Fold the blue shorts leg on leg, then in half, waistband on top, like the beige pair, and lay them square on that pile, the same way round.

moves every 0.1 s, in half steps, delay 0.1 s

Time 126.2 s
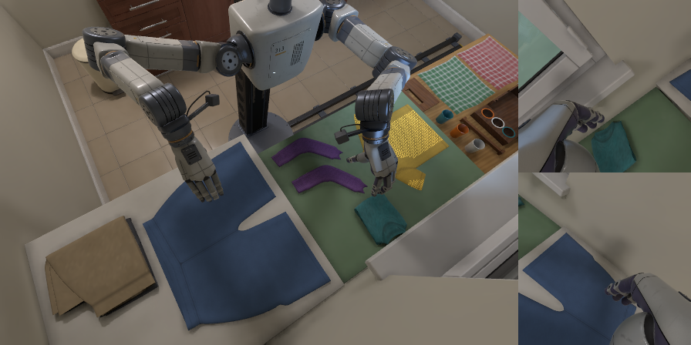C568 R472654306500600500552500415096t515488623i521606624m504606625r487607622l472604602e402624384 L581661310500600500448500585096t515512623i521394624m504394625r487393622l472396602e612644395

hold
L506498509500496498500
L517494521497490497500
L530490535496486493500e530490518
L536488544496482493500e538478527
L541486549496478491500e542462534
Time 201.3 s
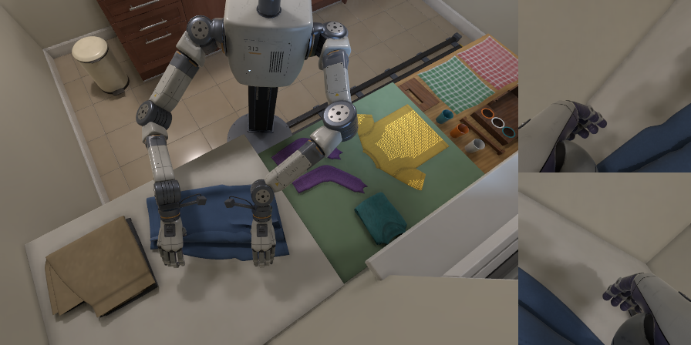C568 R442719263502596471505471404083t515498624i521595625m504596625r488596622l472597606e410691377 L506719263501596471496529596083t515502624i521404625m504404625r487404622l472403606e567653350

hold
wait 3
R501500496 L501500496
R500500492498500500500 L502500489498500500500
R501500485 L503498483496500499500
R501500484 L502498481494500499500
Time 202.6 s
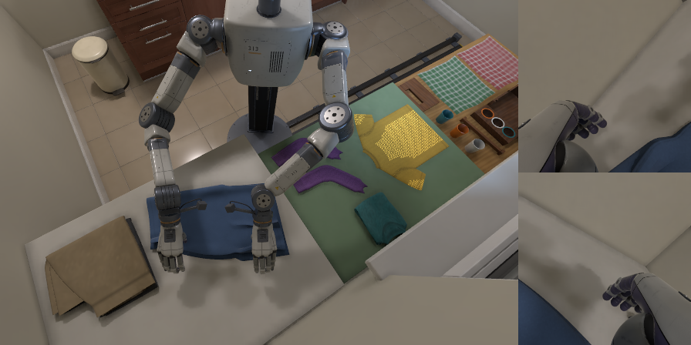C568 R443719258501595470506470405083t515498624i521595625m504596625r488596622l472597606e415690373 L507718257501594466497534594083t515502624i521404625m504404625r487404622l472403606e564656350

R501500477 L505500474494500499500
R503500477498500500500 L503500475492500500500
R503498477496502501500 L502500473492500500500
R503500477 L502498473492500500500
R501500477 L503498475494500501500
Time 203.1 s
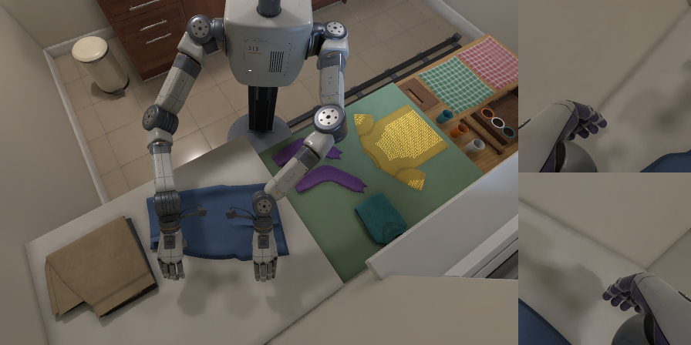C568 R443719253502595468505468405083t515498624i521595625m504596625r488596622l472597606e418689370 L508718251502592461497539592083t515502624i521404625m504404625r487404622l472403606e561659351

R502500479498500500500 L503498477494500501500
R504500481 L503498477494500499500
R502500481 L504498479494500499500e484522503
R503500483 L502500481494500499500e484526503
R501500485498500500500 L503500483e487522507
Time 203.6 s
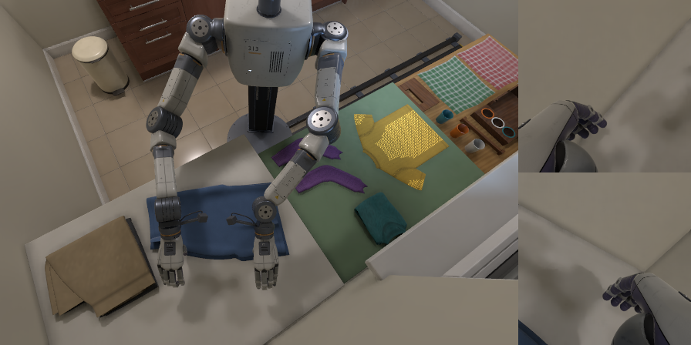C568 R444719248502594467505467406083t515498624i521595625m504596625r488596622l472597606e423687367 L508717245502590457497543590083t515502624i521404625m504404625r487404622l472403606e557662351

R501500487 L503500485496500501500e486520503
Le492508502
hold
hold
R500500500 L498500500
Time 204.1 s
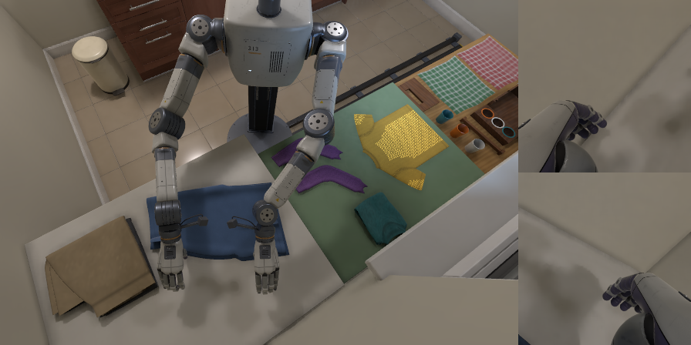C568 R444719245501594466505466406083t515498624i521595625m504596625r488596622l472597606e425685365 L509717242501589455496545589083t515502624i521404625m504404625r487404622l472403606e554666352

hold
hold
R498496502502498500500t500501500i500499500m500499500r500499500l500499500 L509494504502498500500
R497494505502496500500m500499500r500498500l500498501 L516488509504494499500
R493490508504496501500t500506501i500496501 L527480513506492499500e542484495
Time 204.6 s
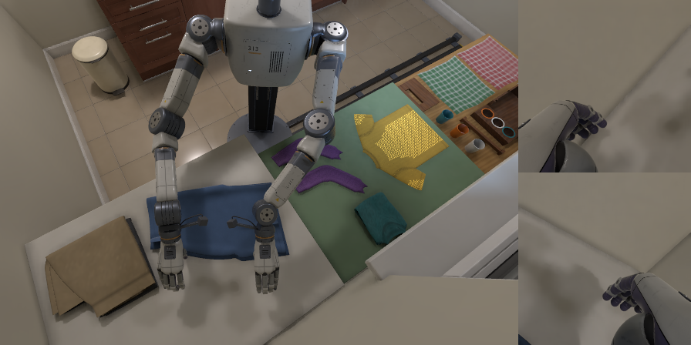C568 R444719246502594467506467406082t515498624i521595625m504595625r488596622l472596607e425685365 L509717243502589455496545589083t515502624i521404625m504404625r487404622l472403606e555666352

R495488507504494501500t500503500i500498500m500498500r500498500 L528480518506492501500
R494486509506494501500t500505501i500497501 L533486522506490501500
R494486509506494501500t500500499i500499500m500497500r500498500l500499501 L536494527508490500500
R492484512507494503500t500505500i500497500 L539502531508490500500
R492484512507492503500t500500499i500499499m500498500r500498500l500498501e484482501 L540504534509490502500
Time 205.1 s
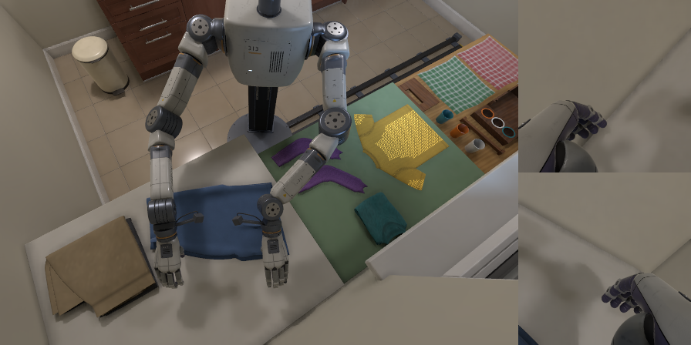C568 R443716248502596471511471405073t515503624i521591626m504592625r488593622l472594607e423683365 L518714249505592461488539591083t515502624i521404625m504404625r487404622l472403606e568661350

R491484514509492502500t500506500i500498500m500497500 L538508537509490502500
R489484515509492502500t499500500i500501500m500499500r500498500 L536510535509490502500
R489480515508492500500t500499500i500499500m500499500l501499500 L529516529508492500500
R489480517508490500500t500499500i500501500r500498500l500498501 L521520524508492500500
R489480517511490502500i500499500m500498500 L514526517506494501500
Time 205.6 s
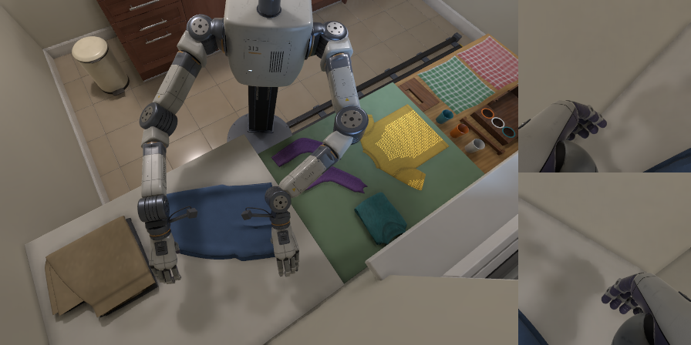C568 R440712252503597478518477404070t515505624i521590625m504590625r488590622l473592608e419679366 L525717256506594467481534592083t515502624i521404625m504404625r487404622l472403606e577660351

R490482519511490502500i500501500m500500499r500498500l500498501 L511528514506494501500
R488480519509492502500t500505500i500497500m500499500 L506522507e498500500
R486480519509492502500t500502500i500497500m500497500r500498500l500498500 L502510502e496498499
R484478520509492502500t500507500m500497500l500499500 L503502493t499501500
R486480519511490502500t500501500i500498500m500497500r500498500l500499500 L506504491
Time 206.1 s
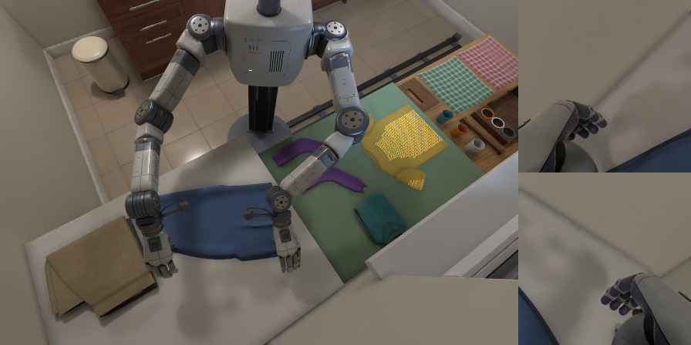C568 R437707257502599485525485404064t515509624i521587626m504587625r488588622l472588609e417676366 L527721258507595470478531593082t516502624i521404625m504404625r487404622l472403606e578661351

R488480521509490502500t500505500i500498500m500499500 L507502486
R486480521509492502500t500499500i500501500r500498500l500498500 L509502484
R485482524509492502500t500504500i500498500m500499500 L509502484
R484482522509492502500t500499500i500501500m500500501r500498500l500498500 L511502483
R485484524508492500500t500504500i500498500m500499500r500498500 L510502488t499497501
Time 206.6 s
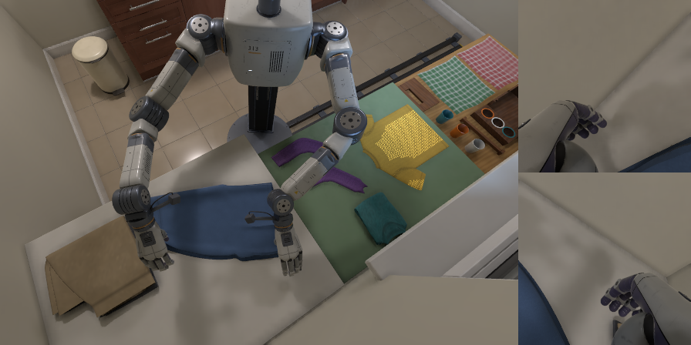C568 R434703262501600491531491405059t515512624i521586626m504586625r488586622l472587609e414674367 L528720255507595470479531593085t515505624i521404625m504404625r487404622l472403606e577662351

R485482524506494501500t500498500i500497500m500497500 L506498491
R485482526506494501500t500503500i500498500m500499500 L505492493t498496501
R485482526507494503500t500498500i500498500m500498500 L503484495500500500500t498495500
R483486526506494501500t500498500 L504472499502500502500
R483486528506496501500 L503460505507500503500t501500500
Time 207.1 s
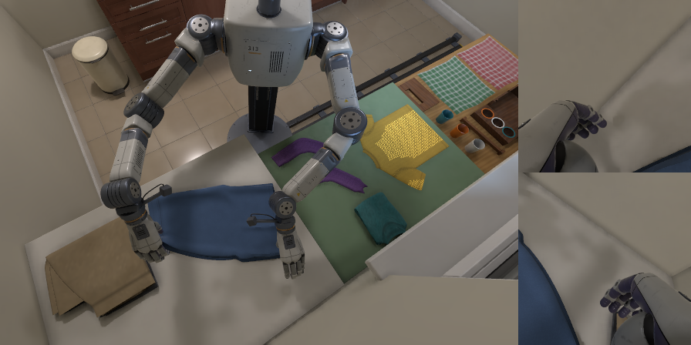C568 R431699268500600497536497407056t515513625i521583626m504584625r488584622l472586609e410672369 L530719253507595470478530593081t514501625i521404625m504404625r487404622l472403606e577662351

R482488528504496501500 L502452512513500503500t501502500
R482488528 L504452518517500504500
R478490533502498500500 L505456523521500504500e515464501
R477492538502498500500 L505464525521500504500e513468503
R483496528 L502474518
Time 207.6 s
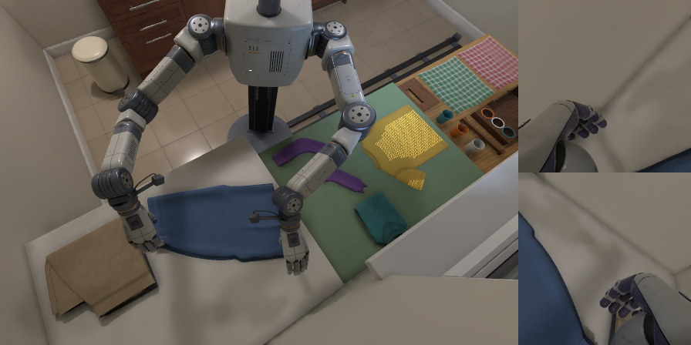C568 R426696276500600499539499408057t515511624i521583626m504583625r488584622l472586609e403672375 L531708258504599484478517596082t515502625i521404625m504404625r487404622l472403606e580654351

R493500514
R500498500502500500500
R502500498
L500502500
L502498508502502502500
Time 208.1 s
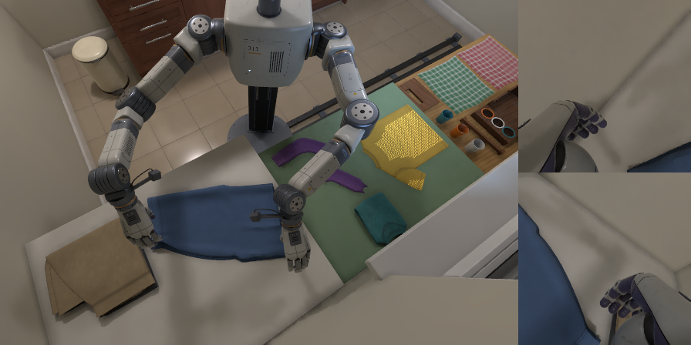C568 R425696277500600500539500408057t515511624i521583626m504583625r488584622l472586609e402672375 L531706259503599486477514596082t515502625i521404625m504404625r487404622l472403606e581653351

L504490520
L509482533502502502500
L513476542504502499500
L515472552504504501500
L517468560506504501500e555468517
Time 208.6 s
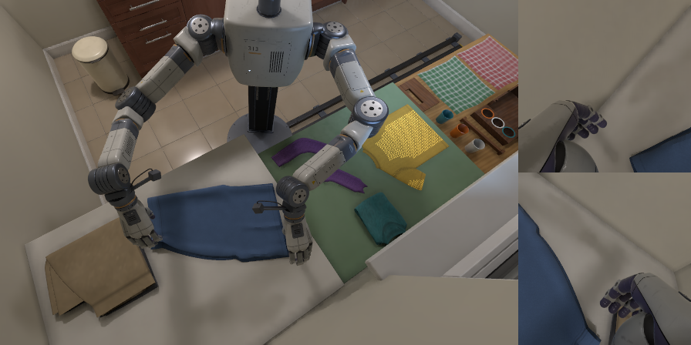C568 R425696278500600500539500408057t515511624i521583626m504583625r488584622l472586609e402672375 L533702267503599488479512597082t515502625i521404625m504404625r487404622l472403606e589650353

L518466568506504501500e559470520
L520462574506504501500e558466522
L521460581506506501500
L522458585506506501500
L523458591508506500500
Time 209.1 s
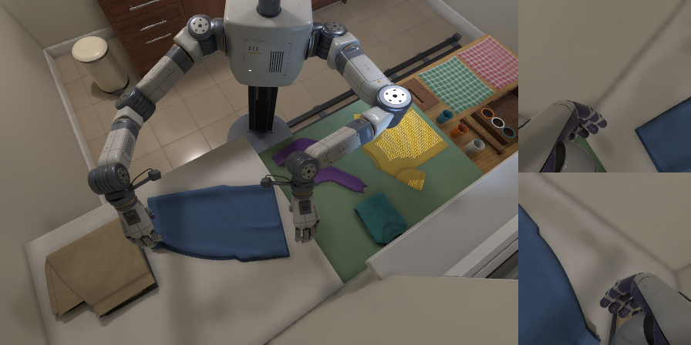C568 R425696278500600500539500408057t515511624i521583626m504583625r488584622l472586609e402672375 L537695283501600492483509598082t515502625i521404625m504404625r487404622l472403606e600644357

L524458595508504500500
L525458599506504501500e559474539
L526460601506504501500e558474541
L526460601506504501500e554474542
L526462603506504501500e550476543
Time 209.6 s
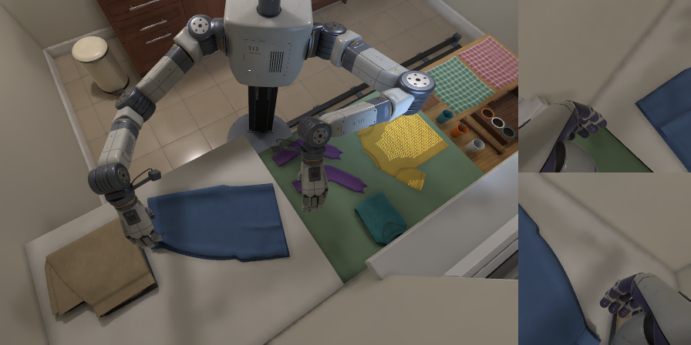C568 R425696278500600500539500408057t515511624i521583626m504583625r488584622l472586609e402673375 L543685306501600496486504599082t515502625i521404625m504404625r487404622l472403606e615638365

L528464604506504501500
L528468604
L529472606504502501500
L527478609
L523484591504502499500
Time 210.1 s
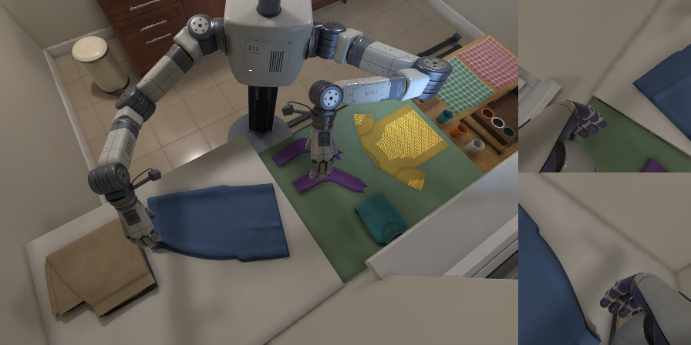C568 R425696278500600500539500408057t515511624i521583626m504583625r488584622l472586609e402672375 L549677330500600498488502599082t515502625i521404625m504404625r487404622l472403606e626635376

L513492552
L504498518
hold
hold
hold
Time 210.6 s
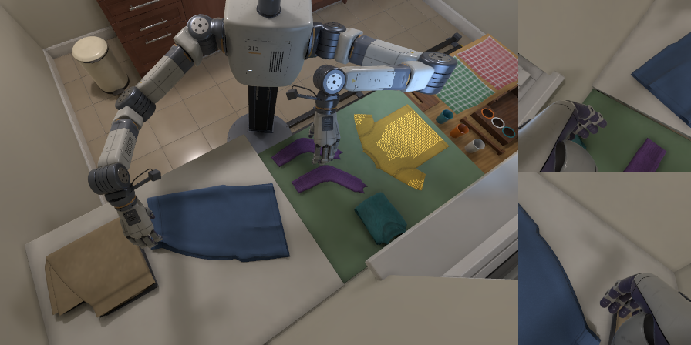C568 R425696277500600500539500408057t515511624i521583626m504583625r488584622l472586609e402672375 L551676339500600500489500599082t515502625i521404625m504404625r487404622l472403606e631634380

hold
L500498500
L498498500
hold
hold
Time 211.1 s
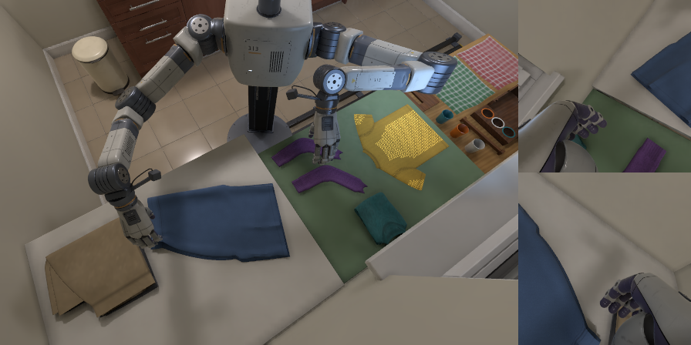C568 R425696278500600500539500408057t515511624i521583626m504583625r488584622l472586609e402672375 L551676340500600500489500599082t515502625i521404625m504404625r487404622l472403606e631634380

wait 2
R496500501 B500500501
R493500504 B500500502
R489500506500502500500 B500500504
R486500509 B500500506
R480500510500504500500 B500500508
R474500514500504500500 B500500509
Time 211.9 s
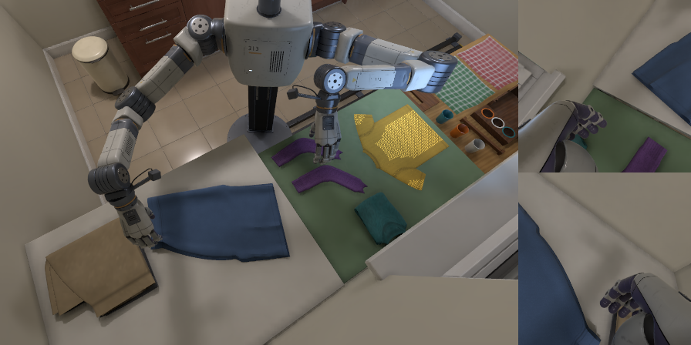C568 R425696278500600500539500408057t515511624i521583626m504583625r488584622l472586609e402673375 L552676340500600500488500599082t515502625i521404625m504404625r487404622l472403606e631634381

R470500514500506500500 B500500511
R467500517500506500500 B500500513
R463500520500506500500 B500500514
R459500521500506500500 B500500515
R456500524500508500500 B501499517
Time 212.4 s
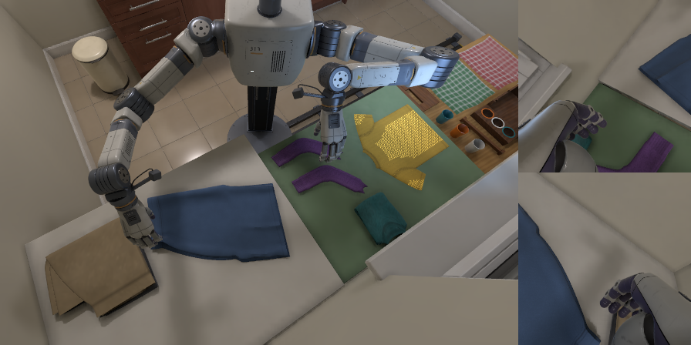C568 R425696278500600500539500408057t515511624i521583626m504583625r488584622l472586609e400673375 L558676342500600500484500599082t515502625i521404625m504404625r487404622l472403606e635634388

R452500525500508500500 B501499519
R447502528500508500500 B500500520
R445500528500508500500 B500500520
R444500532500510500500e463492537 B500500521
R442498533500510500500 B500500523
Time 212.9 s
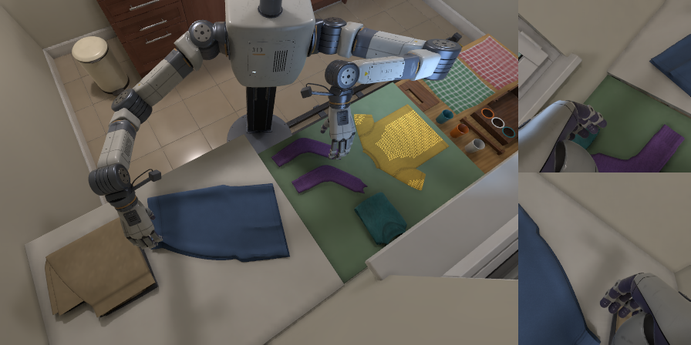C568 R425696277500600500539500408057t515511624i521583626m504583625r488584622l472586609e399674374 L564676345500600500478500597082t515502625i521404625m504404625r487404622l472403606e638634394

R436502534502510500500 B500500524
R436500534500510500500 B500500524
R436500534500510500500 B500499524
R434500535500512500500 B500499525
R432498535500512500500 B500500526
